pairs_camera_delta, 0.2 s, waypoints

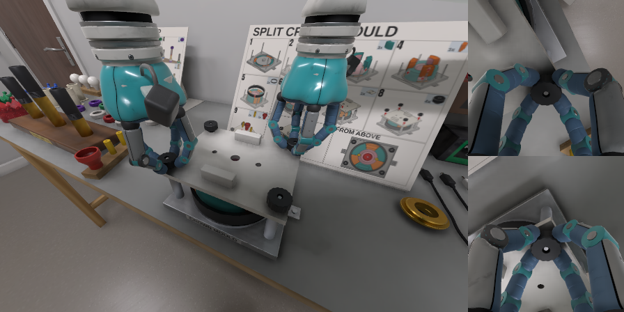R 105 -23 267, 0 78 62, -17 61 -77, 21, tips 0 -17 123, 17 0 123, 0 18 123, -17 0 123. L -100 4 234, 0 79 62, -18 61 -77, 21, tips 0 17 123, 17 0 122, 0 -17 123, -17 0 123. Base. Head 0 38. Camera 250, 0 -78 -62

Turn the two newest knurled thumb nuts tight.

R: position x=+0 y=-1 z=-1 rotation rx=+0.0 ry=+40.0 rz=+31.6 grip=-14 thumb thumb_x=+0 thumb_y=+16 thumb_z=-9 index index_x=-24 index_y=+0 index_z=-14 middle middle_x=+0 middle_y=-25 middle_z=-14 ring ring_x=+25 ring_y=+0 ring_z=-14 | L: position x=+0 y=+0 z=-1 rotation rx=+0.3 ry=+40.2 rz=+31.2 grip=-14 thumb thumb_x=+0 thumb_y=-17 thumb_z=-9 index index_x=-22 index_y=+0 index_z=-13 middle middle_x=+0 middle_y=+22 middle_z=-13 ring ring_x=+23 ring_y=+0 ring_z=-13 | base forward=-1 left=+0 turn_left=+0.0 | head pan=+0.3 tilt=+0.0
